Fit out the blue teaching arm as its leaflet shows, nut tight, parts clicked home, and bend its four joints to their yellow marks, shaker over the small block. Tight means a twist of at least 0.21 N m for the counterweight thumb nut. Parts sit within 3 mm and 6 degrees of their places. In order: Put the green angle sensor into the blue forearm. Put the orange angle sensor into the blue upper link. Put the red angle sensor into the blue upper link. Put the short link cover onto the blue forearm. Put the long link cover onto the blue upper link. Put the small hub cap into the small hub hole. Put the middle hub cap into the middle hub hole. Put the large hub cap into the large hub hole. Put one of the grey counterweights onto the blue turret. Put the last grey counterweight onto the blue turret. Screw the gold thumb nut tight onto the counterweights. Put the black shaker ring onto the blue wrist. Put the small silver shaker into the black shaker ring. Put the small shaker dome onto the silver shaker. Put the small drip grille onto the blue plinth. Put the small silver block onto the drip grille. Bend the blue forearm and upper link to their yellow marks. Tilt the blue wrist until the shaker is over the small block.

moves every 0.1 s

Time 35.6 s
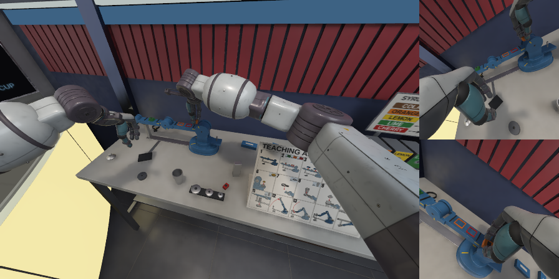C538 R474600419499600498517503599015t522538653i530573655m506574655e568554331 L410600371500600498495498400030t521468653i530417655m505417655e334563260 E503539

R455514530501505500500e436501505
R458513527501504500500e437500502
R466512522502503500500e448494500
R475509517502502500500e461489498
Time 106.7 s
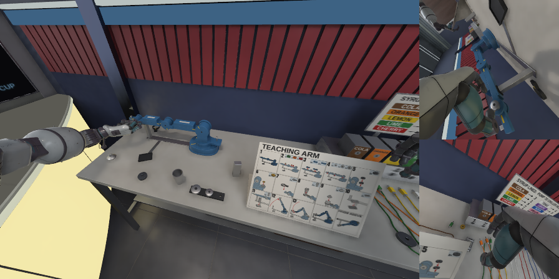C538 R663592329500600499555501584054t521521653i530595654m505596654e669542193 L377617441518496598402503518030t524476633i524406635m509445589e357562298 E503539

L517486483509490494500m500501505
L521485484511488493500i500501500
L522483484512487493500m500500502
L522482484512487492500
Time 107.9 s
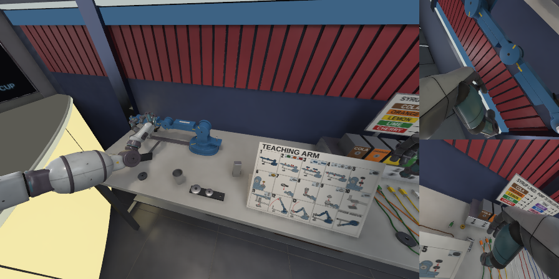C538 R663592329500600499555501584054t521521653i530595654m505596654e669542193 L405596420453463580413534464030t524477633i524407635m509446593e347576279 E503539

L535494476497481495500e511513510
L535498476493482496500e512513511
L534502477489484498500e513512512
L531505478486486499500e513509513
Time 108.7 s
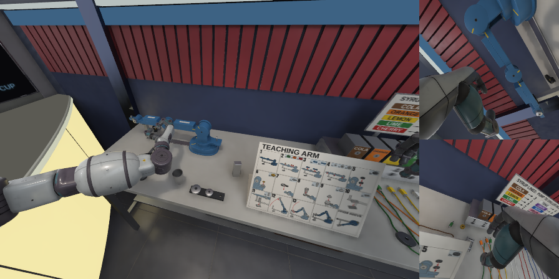C538 R663592329500600499555501584054t521521653i530595654m505596654e668542193 L428600402424490564435515425030t524477633i524407635m509446593e357583289 E503539

L523511484482491498500
L522511484481491498500
L523511485481491499500e524506523
L523511485481491499500e526505524
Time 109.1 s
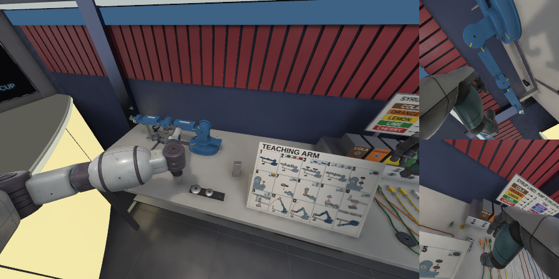C538 R663592329500600499555501584054t521521653i530595654m505596654e669541193 L437605395417506555445495417030t524477633i524407635m509446593e364586296 E503539

L523512485481491498500e527506523
L519509487485493498500
L511505493492496499500
L503501498497498499500
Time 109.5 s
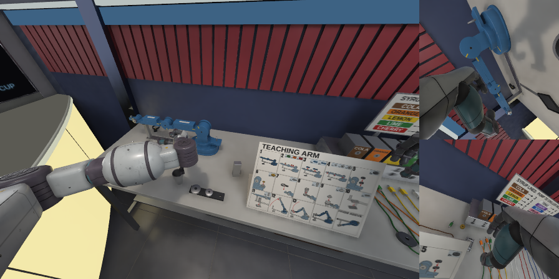C538 R663592329500600499555501584054t521521653i530595654m505596654e668542193 L443608390413516547451481415030t524477633i524407635m509446593e372588302 E503539

hold
hold
L509505493493498499500
L518510486485496498500
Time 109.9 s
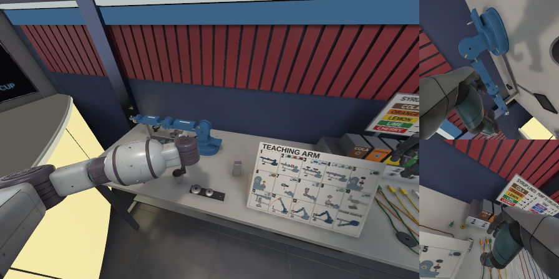C538 R663592329500600499555501584054t521521653i530595654m505596654e669542193 L445610388412520544452475416030t524477633i524407635m509446593e374588303 E503539

L524512482481497497500
L524513482480499497500
L523513482480501497500
L522513482480503497500e516504509
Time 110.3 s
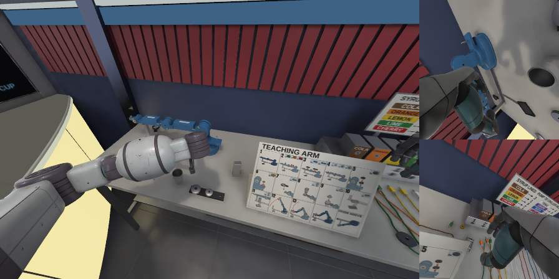C538 R663592329500600499555501584054t521521653i530595654m505596654e668542193 L454615380413534536451455425030t524477633i524407635m509446593e382592308 E503539

L521512482480505496500e513503507
L521512483481506496500e511504504
L520511484482508496500
L519511484483509496500
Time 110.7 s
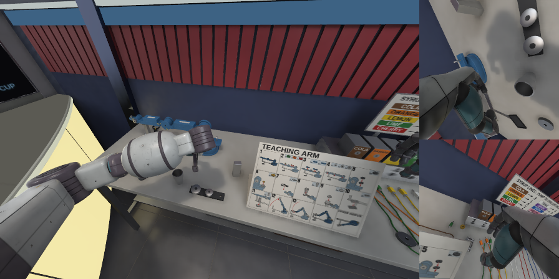C538 R663592329500600499555501584054t521521653i530595654m505596654e668542193 L463621373419547534442440445030t524477633i524407635m509446593e387593310 E503539

L518512484483510496500
L517511485484511495500
L517510486485513495500
L516510486485513495500
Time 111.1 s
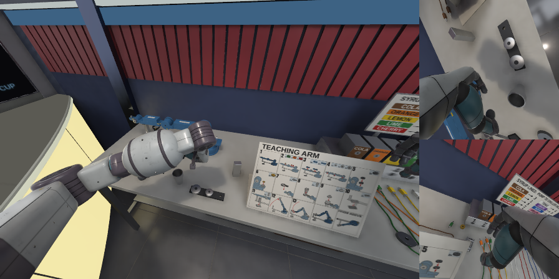C538 R663592329500600499555501584054t521521653i530595654m505596654e669542193 L471626366428559536431434470030t524477633i524407635m509446593e389596310 E503539

L515509486486513494500
L514508487486514494500
L513509487487514494500
L513509489487514493500
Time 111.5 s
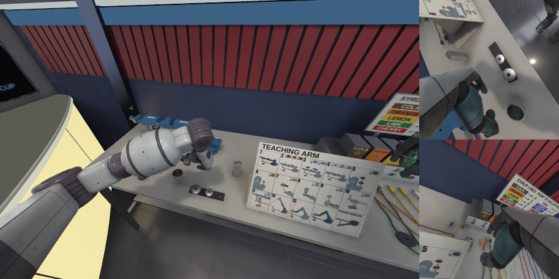C538 R663592329500600499555501584054t521521653i530595654m505596654e669542193 L478630361440571536423437497030t524477633i524407635m509446593e389598309 E503539

L513509489488514493500
L512508489488515493500
L512508489488515493500
L512508490488515492500
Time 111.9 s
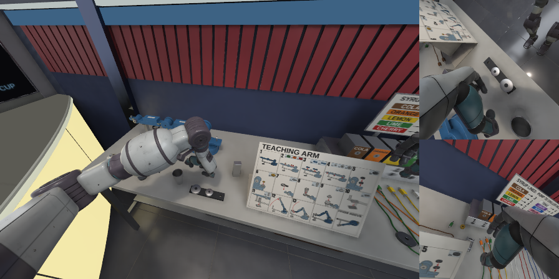C538 R663592329500600499555501584054t521521653i530595654m505596654e669542193 L484634356455583534419446524030t524477633i524407635m509446593e388600307 E503539

L512508490488514492500
L512508490488514492500
L512509490488515493500
L512508490488515493500
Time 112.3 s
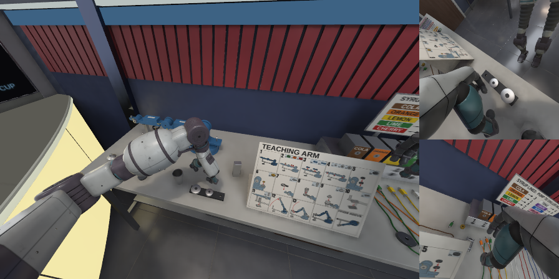C538 R663592329500600499555501584054t521521653i530595654m505596654e669542193 L489638351471592528422461549030t524477633i524407635m509446593e390602306 E503539

L512508490489514493500
L512508490489514493500
L512509490488515493500
L513509491488515493500
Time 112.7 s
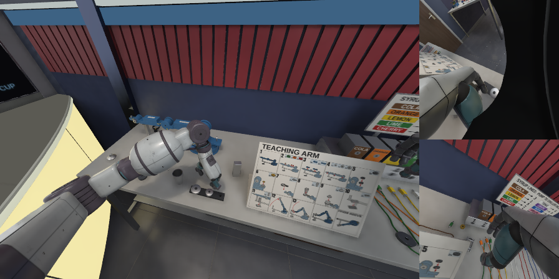C538 R663592329500600499555501584054t521521653i530595654m505596654e669542193 L495641347486598516432478570030t524477633i524407635m509446593e393605306 E503539

L513509491488514493500
L512509491489514493500
L510509493491512494500
L509510494493510496500
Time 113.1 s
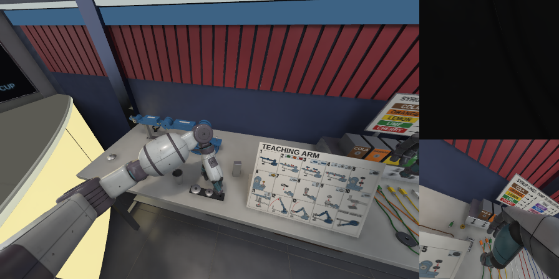C538 R663592329500600499555501584054t521521653i530595654m505596654e668542193 L500645343497600504444495583030t524477633i524407635m509446593e399609307 E503539

L506512496495507497500
L503514497496504499500
L501510498
hold
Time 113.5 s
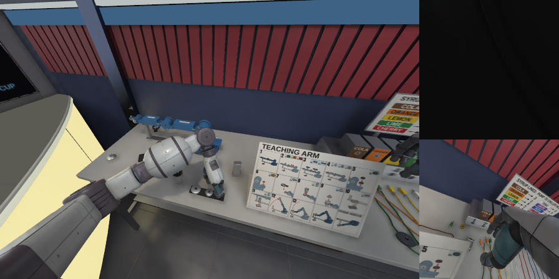C538 R663592329500600499555501584054t521521653i530595654m505596654e668542193 L502649341499600499449500586030t524477633i524407635m509446593e402611307 E503539

hold
hold
L500499500500495499500
L499499501500489499500
L497499501500484500500
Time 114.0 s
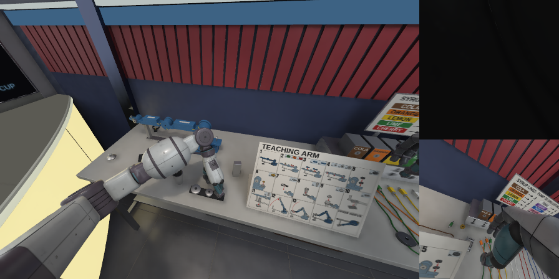C538 R663592329500600499555501584054t521521653i530595654m505596654e668542193 L501649342499600499443500582030t524477633i524407635m509446593e401612305 E503539

L497498501501482500500e482502490
L497498500501480500500
L497499500500480499500
L497498500500480499500
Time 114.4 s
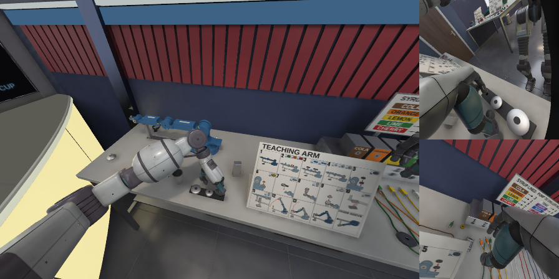C538 R663592329500600499555501584054t521521653i530595654m505596654e669542193 L500648342499600499423500564030t524477633i524407635m509446593e394613301 E503539

L496498501500480499500
L496499500500480500500
L497498501500480500500
L497498501501480499500
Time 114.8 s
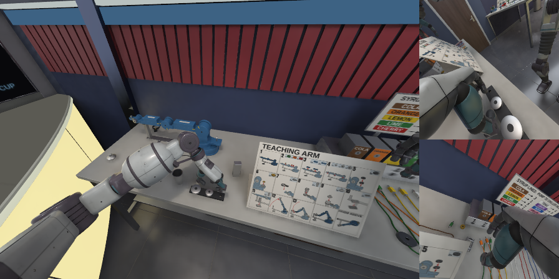C538 R663592329500600499555501584054t521521653i530595654m505596654e669542193 L499647342499600499408500539030t524477633i524407635m509446593e388614295 E503539

L497499501501480499500
L497499500501480500500
L497498500500480500500
L497499500500480499500
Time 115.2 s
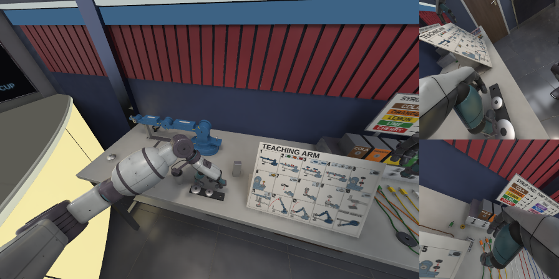C538 R663592329500600499555501584054t521521653i530595654m505596654e669542193 L498646342499600499401499511030t524477633i524407635m509446593e382616289 E503539

L497499501501480499500
L497499501501480500500
L497499500501480500500
L497501500501480500500
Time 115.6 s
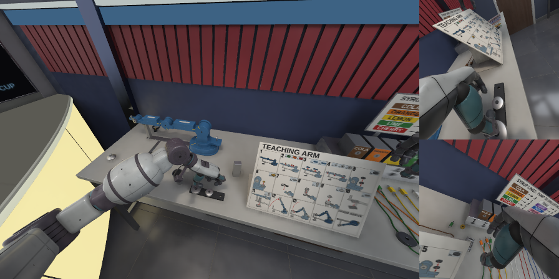C538 R663592329500600499555501584054t521521653i530595654m505596654e669542193 L497646342500600499402500482030t524477633i524407635m509446593e379618283 E503539

L497502500500480500500
L497502500500482500500
L498503501501484500500
L498505500501488500500
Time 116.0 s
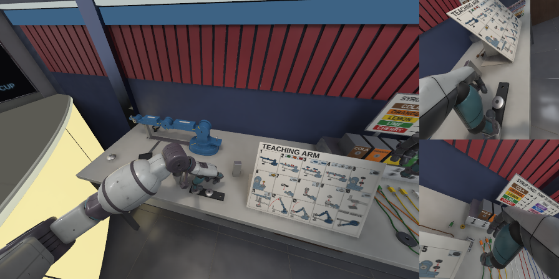C538 R663592329500600499555501584054t521521653i530595654m505596654e668542193 L496647343500600499410500457030t524477633i524407635m509446593e377621278 E503539

L499506500501492500500
L499504500501496500500
L500502500
L500501500500500500500
